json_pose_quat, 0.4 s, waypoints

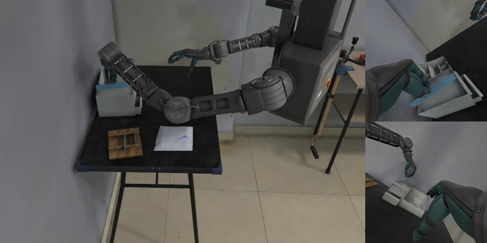R 585 17 926, 46 44 -77, 61 48 63, 96, tips 15 -12 123, 21 106 124, 4 106 125, -13 107 122. L 722 332 960, 11 -1 -99, -73 68 -8, 0, tips 15 -40 124, 20 -51 125, 5 -52 125, -13 -47 122. Base. Camera -271 1228 1737, 45 -65 -61, -82 -58 2
{"right": {"position": [0.585, 0.017, 0.926], "rotation": [0.121, 0.400, 0.852, 0.315], "gripper": 0.096, "thumb": [0.015, -0.012, 0.123], "index": [0.021, 0.106, 0.124], "middle": [0.004, 0.106, 0.125], "ring": [-0.013, 0.107, 0.122]}, "left": {"position": [0.722, 0.332, 0.960], "rotation": [0.047, -0.402, 0.914, -0.024], "gripper": 0.000, "thumb": [0.015, -0.040, 0.124], "index": [0.020, -0.051, 0.125], "middle": [0.005, -0.052, 0.125], "ring": [-0.013, -0.047, 0.122]}, "base": [0.000, 0.000, 0.000]}

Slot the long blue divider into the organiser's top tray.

{"right": {"position": [0.585, 0.017, 0.927]}, "left": {"position": [0.732, 0.319, 0.951], "rotation": [0.048, -0.346, 0.937, -0.026], "thumb": [0.017, -0.060, 0.115], "index": [0.020, -0.038, 0.120], "middle": [0.005, -0.044, 0.122]}}
